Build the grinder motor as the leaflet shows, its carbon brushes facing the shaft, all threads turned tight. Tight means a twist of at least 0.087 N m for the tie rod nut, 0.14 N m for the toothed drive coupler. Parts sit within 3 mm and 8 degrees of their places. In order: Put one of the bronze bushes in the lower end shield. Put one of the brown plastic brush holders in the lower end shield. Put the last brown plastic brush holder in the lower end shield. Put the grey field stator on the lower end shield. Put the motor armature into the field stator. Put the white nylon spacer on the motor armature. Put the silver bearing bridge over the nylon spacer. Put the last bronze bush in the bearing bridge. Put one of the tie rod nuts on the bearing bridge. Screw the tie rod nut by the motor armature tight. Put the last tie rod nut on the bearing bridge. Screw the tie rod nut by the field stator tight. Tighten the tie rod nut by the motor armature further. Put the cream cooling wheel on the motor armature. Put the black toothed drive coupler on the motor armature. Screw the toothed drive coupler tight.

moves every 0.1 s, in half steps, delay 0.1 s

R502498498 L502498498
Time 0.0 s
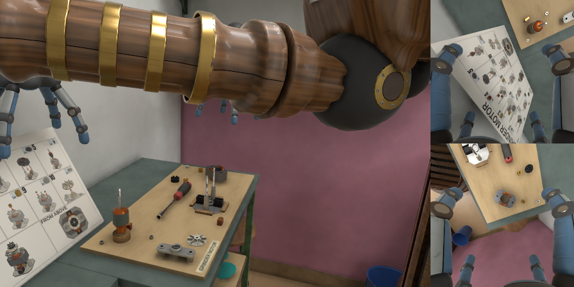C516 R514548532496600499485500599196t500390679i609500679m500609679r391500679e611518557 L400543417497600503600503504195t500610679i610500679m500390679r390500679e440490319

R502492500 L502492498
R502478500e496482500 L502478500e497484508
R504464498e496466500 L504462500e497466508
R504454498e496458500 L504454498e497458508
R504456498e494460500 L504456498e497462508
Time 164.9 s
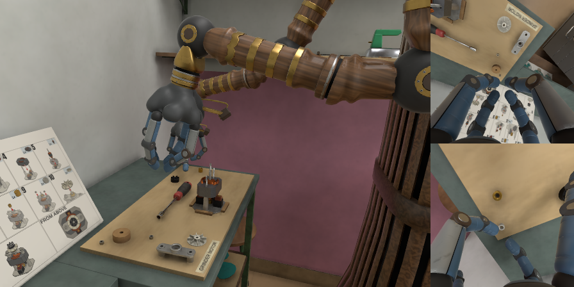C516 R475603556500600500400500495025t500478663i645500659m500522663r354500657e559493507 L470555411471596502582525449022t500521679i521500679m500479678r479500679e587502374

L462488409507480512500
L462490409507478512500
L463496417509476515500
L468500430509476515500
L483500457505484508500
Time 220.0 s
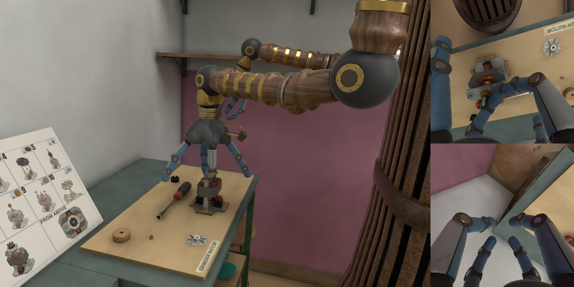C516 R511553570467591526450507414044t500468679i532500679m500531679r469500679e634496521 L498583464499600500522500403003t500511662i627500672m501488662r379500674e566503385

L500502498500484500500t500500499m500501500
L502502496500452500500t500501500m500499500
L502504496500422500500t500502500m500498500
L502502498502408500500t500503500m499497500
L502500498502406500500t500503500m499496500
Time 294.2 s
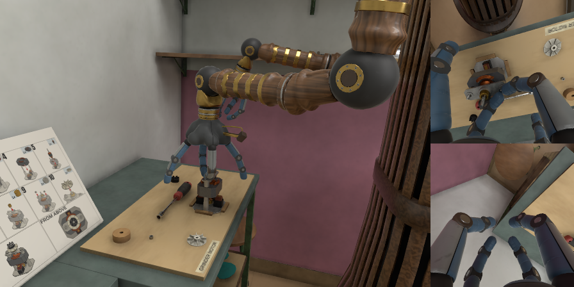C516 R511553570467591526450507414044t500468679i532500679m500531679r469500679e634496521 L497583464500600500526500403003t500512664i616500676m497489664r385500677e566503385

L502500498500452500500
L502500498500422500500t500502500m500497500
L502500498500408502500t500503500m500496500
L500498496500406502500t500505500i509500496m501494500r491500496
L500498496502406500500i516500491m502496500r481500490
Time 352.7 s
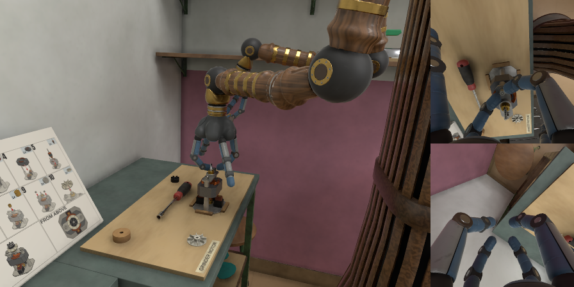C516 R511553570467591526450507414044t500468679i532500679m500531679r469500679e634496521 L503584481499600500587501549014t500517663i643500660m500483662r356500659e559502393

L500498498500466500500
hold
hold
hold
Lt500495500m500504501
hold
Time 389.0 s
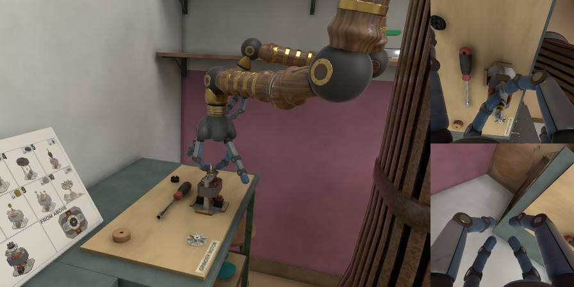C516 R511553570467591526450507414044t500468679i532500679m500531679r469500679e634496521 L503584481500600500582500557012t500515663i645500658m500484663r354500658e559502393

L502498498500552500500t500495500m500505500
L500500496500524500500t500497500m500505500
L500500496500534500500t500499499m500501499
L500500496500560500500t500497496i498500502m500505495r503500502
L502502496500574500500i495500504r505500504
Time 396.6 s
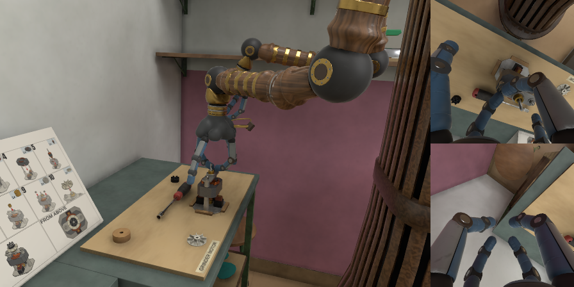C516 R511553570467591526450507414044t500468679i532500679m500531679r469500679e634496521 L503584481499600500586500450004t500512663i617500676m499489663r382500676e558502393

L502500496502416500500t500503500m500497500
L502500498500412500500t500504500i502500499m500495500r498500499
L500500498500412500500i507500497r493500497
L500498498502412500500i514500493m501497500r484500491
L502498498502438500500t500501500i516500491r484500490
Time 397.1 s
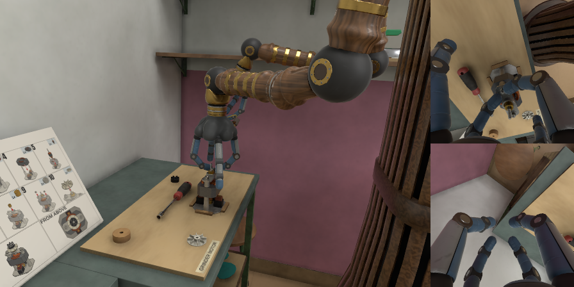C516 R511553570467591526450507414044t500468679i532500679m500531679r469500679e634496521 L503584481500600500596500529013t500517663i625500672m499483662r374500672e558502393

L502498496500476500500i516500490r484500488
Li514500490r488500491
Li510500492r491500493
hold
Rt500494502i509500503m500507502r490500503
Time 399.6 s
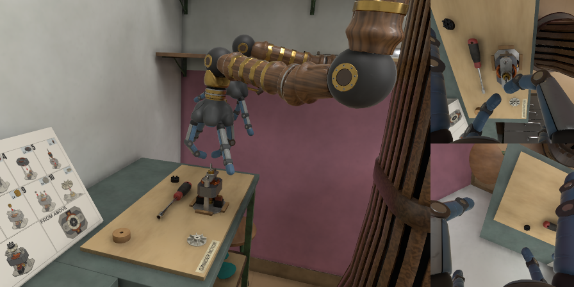C516 R509556540478596517435499424137t500418679i641500662m500574679r354500658e627499514 L496569467491600501590508542016t500518663i644500659m500483662r356500659e567503384

R494508437494508496500t500508500m500488500e481506489 L460470407499496510500
R494510437494508496500t500508500m500488500 L460472409499498512500
R496512438492508495500t500508500m500488500 L460474409499498512500
R498512440492508495500t500509500m500488500 L460476407499496510500
R498510440494510496500t500511500m500487500 L462478407499496510500
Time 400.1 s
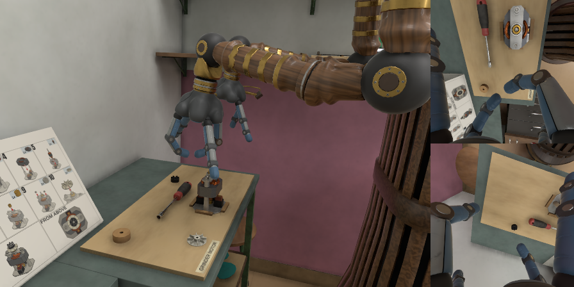C516 R507559524483598513429497430106t500431679i641500662m500556679r354500658e623500511 L484561442482598502588516545016t500518663i645500659m499483662r356500659e578503375

R496510440494510496500t500512499m500487496 L462480409499496510500
R494512437494508494500t500513499m500487491 L460482409499496510500
R496514440494508494500t500512500m500489489 L460482407499496510500
R496514440494508496500t500511500m500489488 L460482409499496512500
R498516440494508496500t500511495m500488492 L460484409501498512500
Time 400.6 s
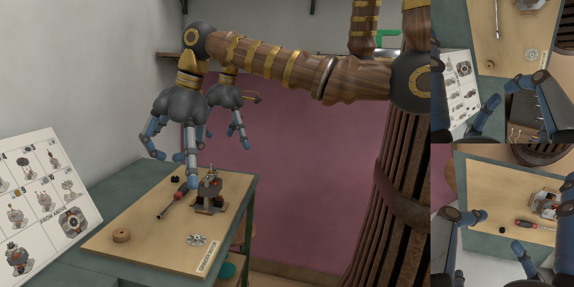C516 R505563507489599510423497437066t500450679i641500662m500536667r354500658e617502507 L472556418473596502585523547016t500518663i645500659m500483662r356500659e584502371

R498516442494508496500t500512489m500489496 L462486407501498512500
R496518442492508495500t500511488m500490499 L462486409501496512500
R496520442492510493500t500512490 L462488409499496512500
R496522444494510494500t500510494m500494499 L462490409499496514500
R498524446494510496500t500507497m500495499 L464496413501494516500
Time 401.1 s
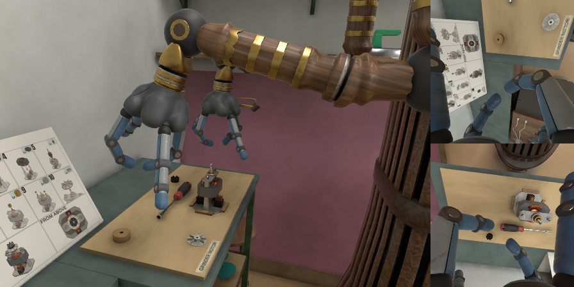C516 R504568491495600505417498444033t500470664i641500662m500523663r354500658e611503503 L461553393463593502581531550016t500518663i645500659m500483662r356500659e588502369

R497526450494510496500t500504499m500496500 L476498440501496512500
R499526456494508494500t500504500 L494498476
R500530468494508496500t500504500
R499532478494508496500t500505500
R503522490t500505500
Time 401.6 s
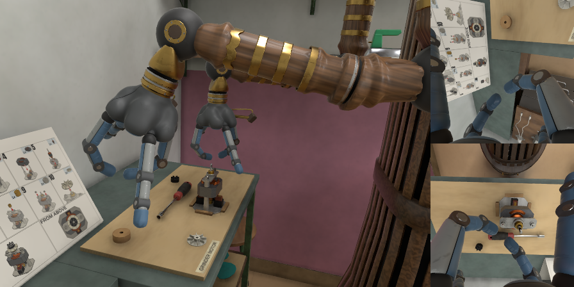C516 R503577480500600500412500452021t500478663i641500662m500519663r354500658e606503499 L457552385458591502578535551016t500518663i645500659m500483662r356500659e589501369

R502506496498502500500t500501500m500499499
Rt500502498i503500497m500496497r503500503
R502498500t500502500m499500500r500500499 L502498500
Ri503500497m500501501
Ri506500494
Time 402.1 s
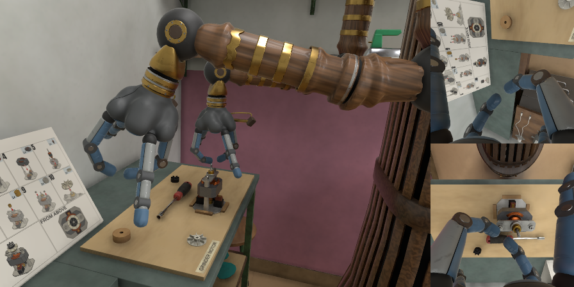C516 R503578480500600500412500453017t500481663i639500664m500518663r358500661e606503499 L457552385458591502578535551016t500518663i645500659m500483662r356500659e589501369

R502500502r497500497
R502500504r497500497 L502500502
Rr497500497
Rr497500497 L504498502
Rr494500495
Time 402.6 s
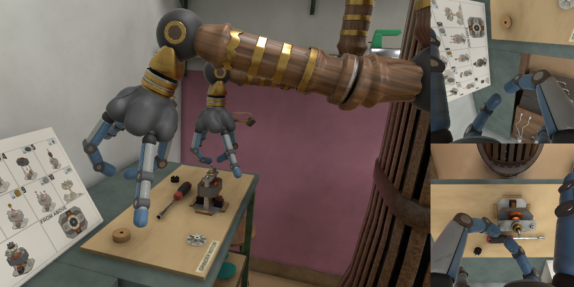C516 R503578480500600500412500452017t500481663i640500663m500518663r361500663e606503499 L457553385458591502578535551016t500518663i645500659m500483662r356500659e589501369

hold
R502502500m500499500
R502512502500504500500t500502499i504500496m500496498r499500499
R504520502t500501500i506500495m500499500r499500499
R504520500500502500500i505500496
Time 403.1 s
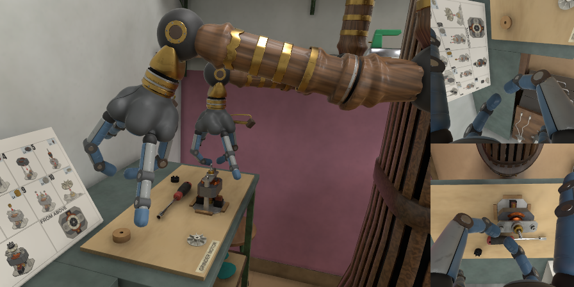C516 R503580480500600500411500454014t500483662i640500663m500516662r355500659e605503499 L457553385458591502578535551016t500518663i645500659m500483662r356500659e589501369

R504516500
R502512500i503500497
R502508500
hold
hold
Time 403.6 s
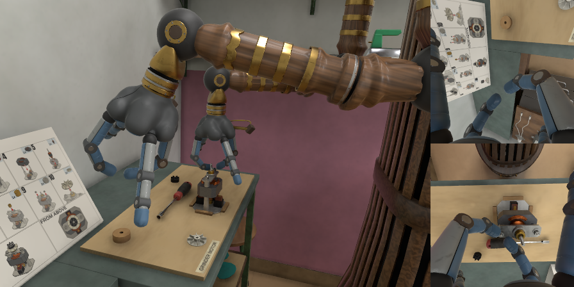C516 R503584480500600500411500454015t500482663i646500658m500517663r354500658e605503498 L457553385458591502578535551016t500518663i645500659m500483662r356500659e589501369

Rt500501500m500499500
Rt500505500m500495500
hold
Rt500505500m500495500
Rt500505500m500495500
Rt500499500m500495500
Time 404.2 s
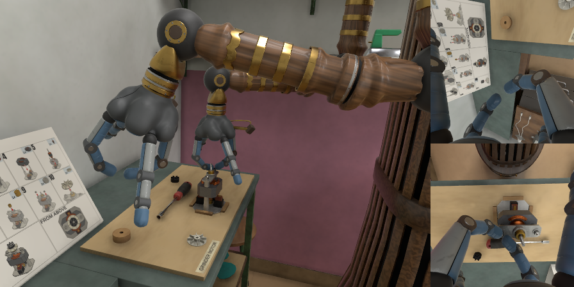C516 R503584480500600500411500454004t500488664i646500658m500511663r354500658e605503499 L457553385458591502578535551016t500518663i645500659m500483662r356500659e589501369

Rt500499499m500495500
Rt500505496i498500502m500494495r501500501
R502500502500502500500t500512492i493500506m500488488r505500504
R504500502500514500500t500516488i492500506m500481481r507500506
R502500500500532500500i492500506r508500506
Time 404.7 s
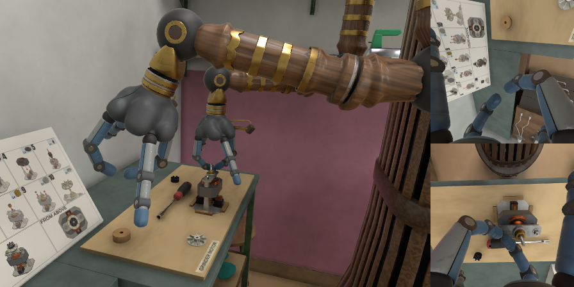C516 R503584480500600500409500458003t500488663i640500662m500510664r358500661e605503499 L457553385458591502578535551016t500518663i645500659m500483662r356500659e589501369

R500500500500544500500t500515488i492500506m499478480r508500506
R502500500500546500500i492500505r508500506
R502500500500532500500i492500505r508500505
Ri492500505r508500505
Ri492500505r508500505
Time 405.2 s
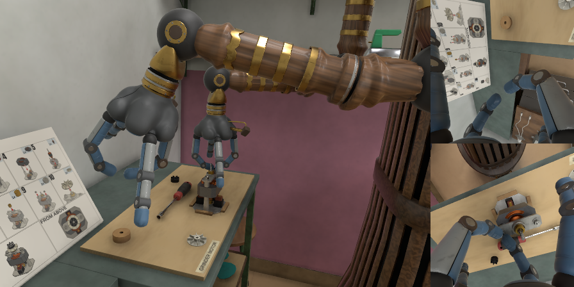C516 R503584480501600500401501488003t500488663i628500670m501511664r371500670e605503498 L457553385458591502578535551016t500518663i645500659m500483662r356500659e589501369

Ri491500505r508500505
R502500500500502502500i491500504r508500504
R502500500500516502500
R502500500500534500500i496500502m499478479r504500502
R502500498500544500500r504500502
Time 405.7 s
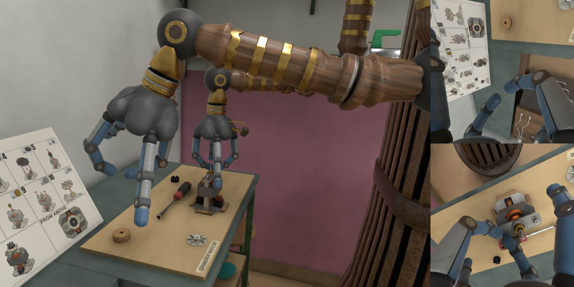C516 R503583481500600500400500504003t500488664i617500676m502511664r382500676e606503498 L457553385458591502578535551016t500518663i645500659m500483662r356500659e589501369

R502500498500544500500
R502500498500532500500
hold
Rt500515488m495477478
hold
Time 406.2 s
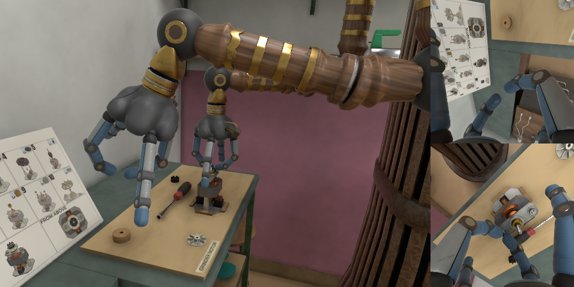C516 R503583481500600500403500522004t500488664i616500677m503511664r384500677e606503498 L457553385458591502578535551016t500518663i645500659m500483662r356500659e589501369

hold
R502500498500514500500
R502500498500534500500
R502500498500544500500
R502500498500546500500
R502500500500532500500
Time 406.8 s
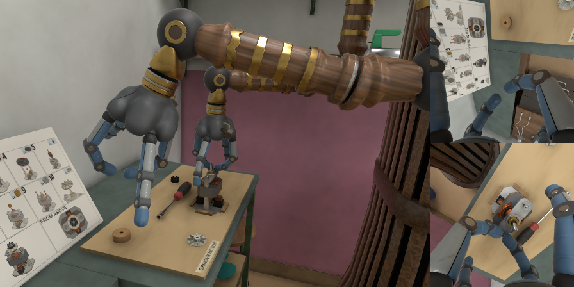C516 R503583480500600500413500550004t500488664i616500677m503511664r384500677e605503497 L457553385458591502578535551016t500518663i645500659m500483662r356500659e589501369

hold
hold
R504500500500520500500t501515487m494477478
R504500500500540500500
R504500500500546500500
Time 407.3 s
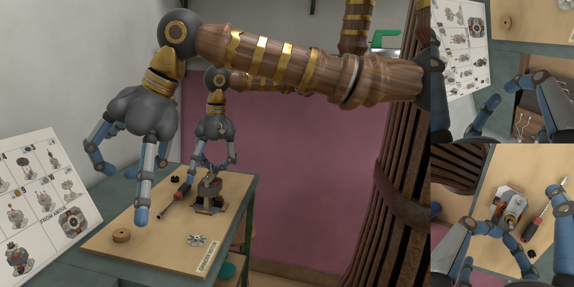C516 R503584480501600500425501566003t500488664i616500677m503511664r384500677e605503497 L457553385458591502578535551016t500518663i645500659m500483662r356500659e589501369

R504500500500542500500
R504500500500526502500
Rt501514489m492477479
hold
Rt501514489
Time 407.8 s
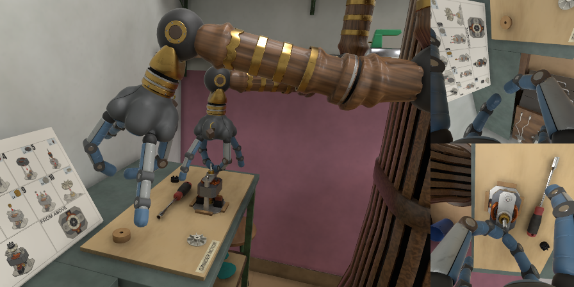C516 R503584480500600500440500580003t500489664i616500677m502511664r384500677e606503497 L457553385458591502578535551016t500518663i645500659m500483662r356500659e589501369

Rt501511491m497482484
R504500500500494500500t500504497m498493495
R504500500500484500500t500499500m501500500
R504500500500452500500t500498500m500501500
R504500500500420500500t500497500m501502500e493500508
R502498500500408500500t500497500m500503500
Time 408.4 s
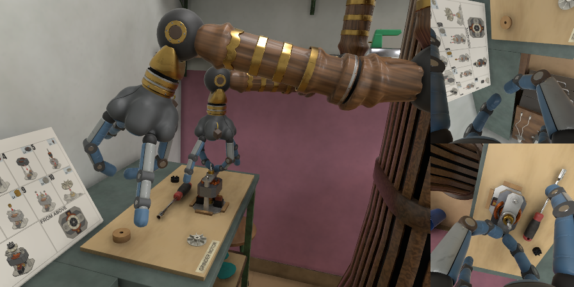C516 R503584480500600500416500554006t500487664i616500677m503512664r384500677e606503498 L457553385458591502578535551016t500518663i645500659m500483662r356500659e589501369

R500498500500406500500t500495500i506500497m500506500r494500497
R500498502500406500500t500497499i516500491m498505499r483500491
R502500500500406500500i520500488r483500490
R502500500500424500500i520500487r484500489
R502498500500462500500i514500490m499500500r487500490
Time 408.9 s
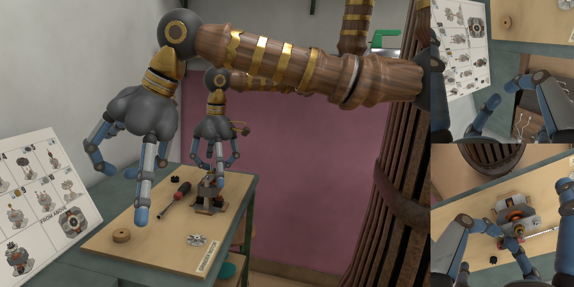C516 R503584480501600500404500473015t500483663i636500665m501518663r367500667e605503498 L457553385458591502578535551016t500518663i645500659m500483662r356500659e589501369

R502498500i509500493r488500491
Ri505500496
Rr496500497
R502498500500494502500t500505500m500495500
R502498500500480502500
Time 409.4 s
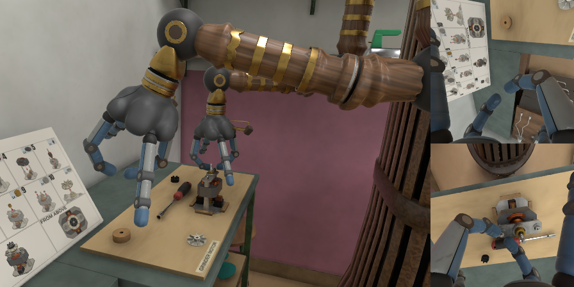C516 R503584480500600500406500467013t500484663i646500658m500516663r355500658e605503499 L457553385458591502578535551016t500518663i645500659m500483662r356500659e589501369

R504500500500478500500t500505500m500495500
R502500500500488500500t500501500m500495500
R502498500500506500500t500499500m500495500
R500498500500526500500m500494499
R502500500500540500500t500504497m500495496
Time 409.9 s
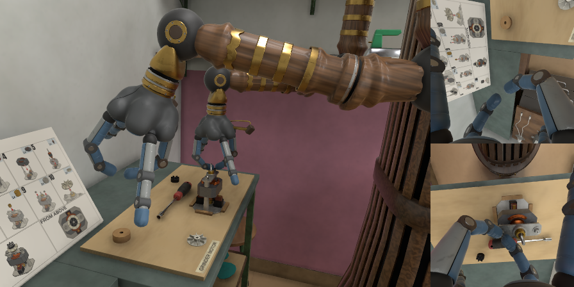C516 R503583480500600500406500466004t500486664i646500658m501510664r355500659e605503499 L457553385458591502578535551016t500518663i645500659m500483662r356500659e589501369

R504500500500546500500t500510493i496500503m499488489r503500502
R504500502500538500500t500515489i493500506m499482483r507500506
R502498500500518500500t500515488i492500506m499480481r509500507
R502498500t500515488i492500506m498479481r507500505
Ri492500506r505500504
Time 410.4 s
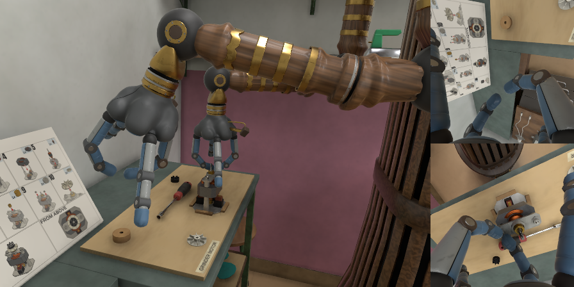C516 R503584480500600500400500491003t500488663i637500665m501510664r368500669e605503498 L457553385458591502578535551016t500518663i645500659m500483662r356500659e589501369

Ri492500505r502500501
R502500500500504500500i492500505
R502500500500512500500i492500505r501500500
R502500500500514500500i492500505r505500503
Ri491500505r507500504
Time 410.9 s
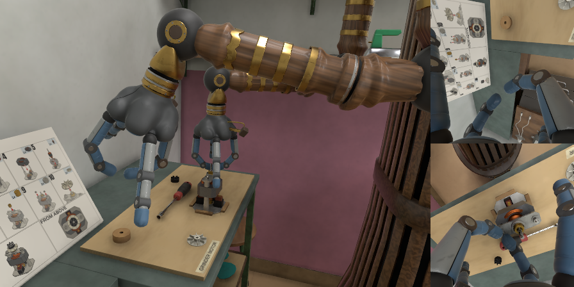C516 R503584480500600500400500497003t500488663i625500673m502510664r372500671e605503498 L457553385458591502578535551016t500518663i645500659m500483662r356500659e589501369

hold
hold
R502500500500508500500i497500501m497479481r503500502
R502500500500516500500
hold
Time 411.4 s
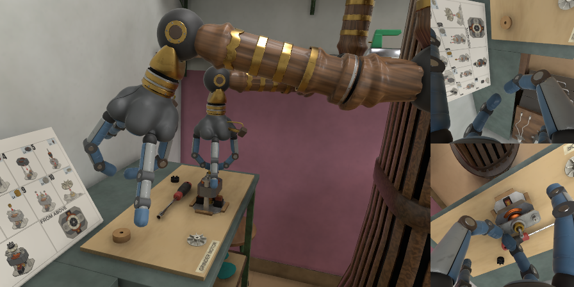C516 R503584480501600500400501503003t500488664i617500677m502510664r379500675e605503498 L457553385458591502578535551016t500518663i645500659m500483662r356500659e589501369

R502500500500504502500i499500500r500500499
hold
Rm496479481r500500499
R502500500500502500500r504500502
R502500500500510500500
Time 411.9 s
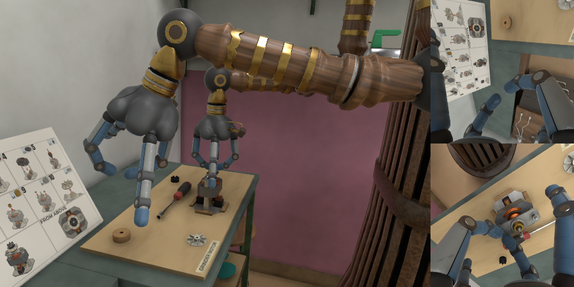C516 R503584480500600500400500505003t500488664i616500677m502510664r380500675e606503498 L457553385458591502578535551016t500518663i645500659m500483662r356500659e589501369

R502500498500514500500
R502500498500510500500
hold
R502500500500502500500
hold
R502500500500502500500
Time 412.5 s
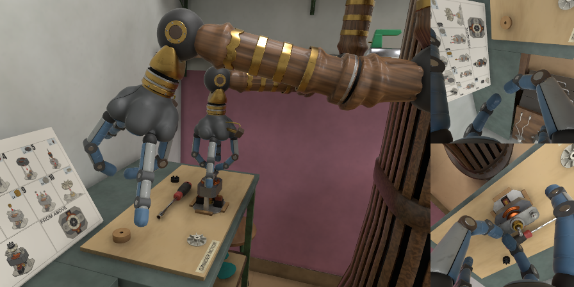C516 R503584480500600500401500511003t500487664i616500677m502510664r384500677e605503498 L457553385458591502578535551016t500518663i645500659m500483662r356500659e589501369

R502500500500508500500
R502500500500514500500
R502500498500512500500t501516487m494479481r501500500
hold
hold
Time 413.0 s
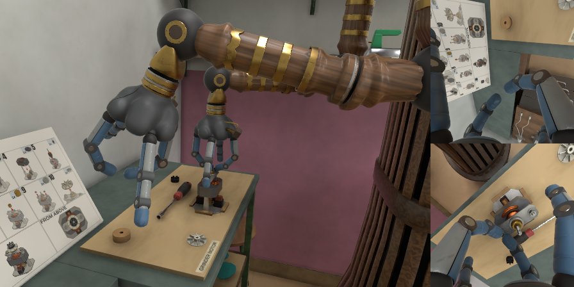C516 R503583480500600500402500518004t500488664i616500677m502511664r385500677e605503498 L457553385458591502578535551016t500518663i645500659m500483662r356500659e589501369

R502500500
Rt501512490m497483486
R502500500500498500500t500504497m498494496
R502500500500494500500t500499500m500501500
R502496500500492500500t500498500
R502492500t500498500m500503500
R502478500500498502500t500496500i507500497m500506500r493500497
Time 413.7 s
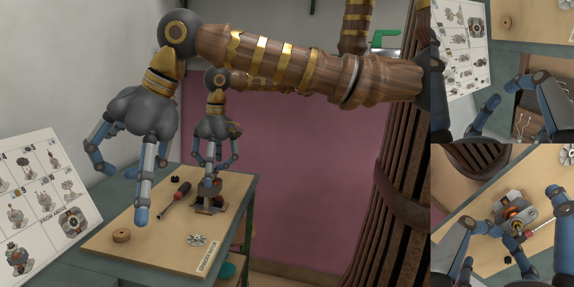C516 R503582480500600500401500514007t500485664i616500677m502512664r384500677e605503498 L457553385458591502578535551016t500518663i645500659m500483662r356500659e589501369

R502466496500498500500t500495499i516500491m499507499r482500490
R497462478500494500500t500497499i517500490m498505499r480500489
R489466457500490500500i516500490r482500488
R482482439500486500500i512500492r487500490
R480500431500486500500i510500493r495500496
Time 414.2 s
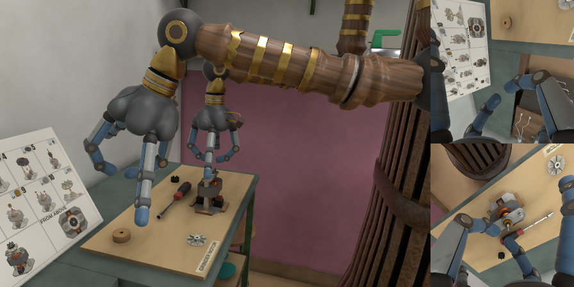C516 R500575470500600500400500505017t500482663i639500663m500518663r361500664e602503496 L457553385458591502578535551016t500518663i645500659m500483662r356500659e589501369

R486518443500488500500i508500494r497500497
R492526463500490500500r495500496
R499518484i502500498r495500495
hold
Ri501500499
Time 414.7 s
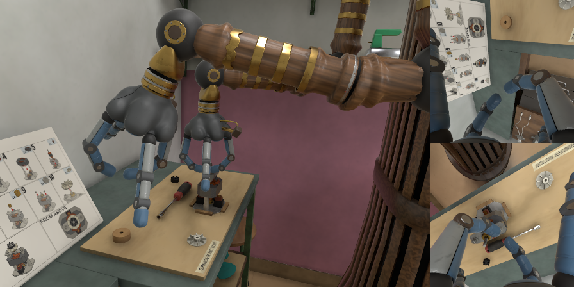C516 R498579463500600500400500500017t500482663i644500660m500518663r355500659e598503493 L457553385458591502578535551016t500518663i645500659m500483662r356500659e589501369

Ri503500497
R502502502
R502510502
R502518502
R502518502i504500496
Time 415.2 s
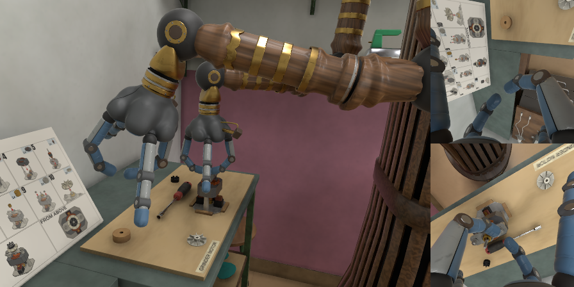C516 R498582463500600500400500500017t500482663i643500660m500518663r354500657e598503493 L457553385458591502578535551016t500518663i645500659m500483662r356500659e589501369

R502514502
hold
hold
hold
hold
R502500500t500505500i503500498m500495500
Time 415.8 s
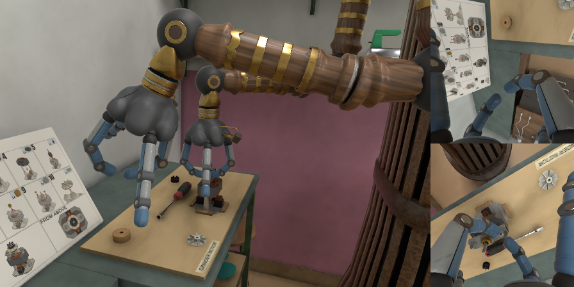C516 R498583463500600500400500500017t500482663i643500660m500518663r354500657e598503493 L457553385458591502578535551016t500518663i645500659m500483662r356500659e589501369

hold
Rt500505500m500495500
Rt500505500m500495500
Rt500505500m500495500
Rt500500499m500495500
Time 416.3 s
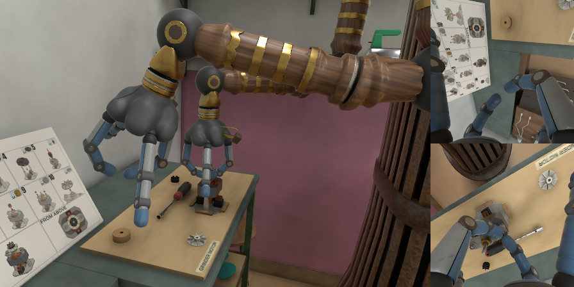C516 R498584463500600500400500500003t500489664i646500658m500511663r354500657e598503493 L457553385458591502578535551016t500518663i645500659m500483662r356500659e589501369

Rt500501499m500499500
Rt500507495i497500503m500492493r503500503
Rt500512491i493500506m500485487r505500505
Rt500516487i492500506m500479481r508500506
Ri492500506r508500506
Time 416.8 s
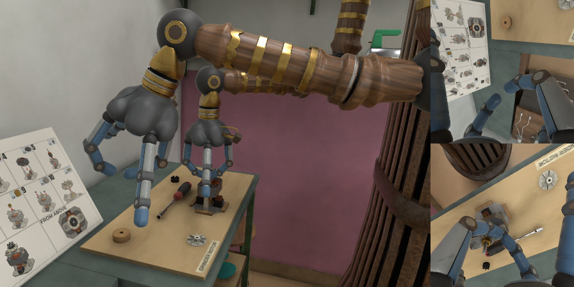C516 R498584463500600500400500500003t500488664i640500663m500511664r359500662e598503493 L457553385458591502578535551016t500518663i645500659m500483662r356500659e589501369

Ri492500506m500478480r508500506
R502500500500508500500i492500505r508500505
R502500500500524500500i492500505r508500505
R502500500500534500500i492500505r508500505
R502500500500536500500i492500505m499478480r508500505
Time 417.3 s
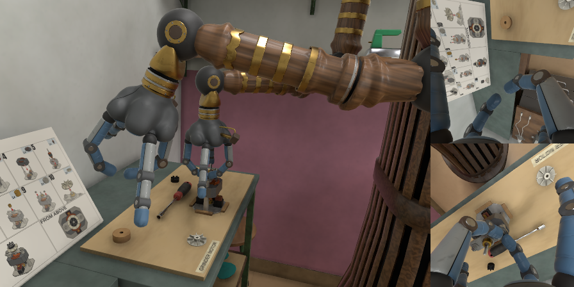C516 R498583463500600500401500514003t500488664i628500671m501511664r372500670e597503492 L457553385458591502578535551016t500518663i645500659m500483662r356500659e589501369

R502500500500538500500i491500505r508500505
R502500500500538500500i492500504r509500504
R502500498500528500500
R502500498500514502500i496500502m495477479r505500502
hold
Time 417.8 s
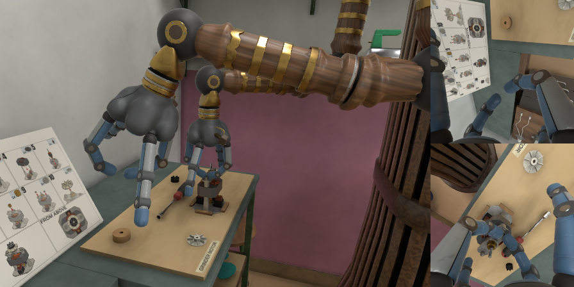C516 R498583463500600500408500540004t500488664i618500676m504512664r383500676e598503493 L457553385458591502578535551016t500518663i645500659m500483662r356500659e589501369

hold
R500500498500508500500
R500500498500514500500
R502500498500510500500
hold
